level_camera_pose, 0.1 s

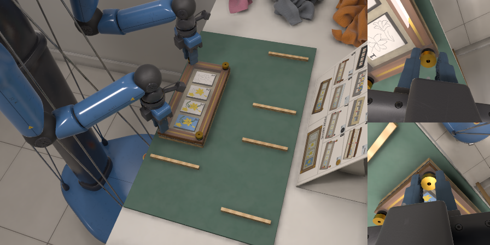R -186 1004 697, -1 100 0, -63 0 78, 22. L -89 1004 976, 0 100 0, -55 0 83, 26. Base. Camera 1074, -9 82 57, 99 11 0
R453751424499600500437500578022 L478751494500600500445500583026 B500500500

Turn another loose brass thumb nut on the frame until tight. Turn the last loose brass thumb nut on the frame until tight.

R453751424499600500438500578036 L478751494500600500445500583036
